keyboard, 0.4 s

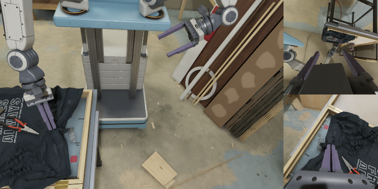R -259 621 341, 25 86 -45, -87 0 -49, 3. L 136 427 605, -86 45 -25, 36 20 -91, 80. Camera 702, 8 77 63, 99 -10 0

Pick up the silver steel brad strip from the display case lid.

R> a3 r3 z2
